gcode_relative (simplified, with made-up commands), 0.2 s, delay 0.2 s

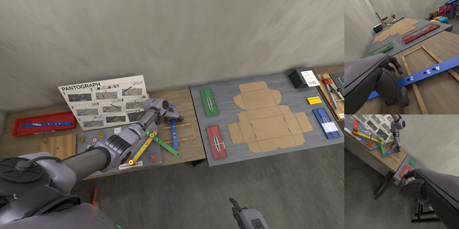R 251 -270 166, 0 0 -100, 70 71 0, 0, tips 33 78 95, 26 110 121, 5 40 64, -11 37 59, -27 36 54. L 482 213 -2, -12 -14 -98, -75 66 0, 21, tips 15 -21 108, 23 -71 109, 5 -43 74, -11 -40 66, -27 -38 60. Base. Head 35 68. Camera 207 33 939, 31 22 -93, 57 -82 0

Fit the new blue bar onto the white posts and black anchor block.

T2 G91 G1 X0.0 Y0.0 Z0.0 A0.0 B0.0 C0.0 S21.5
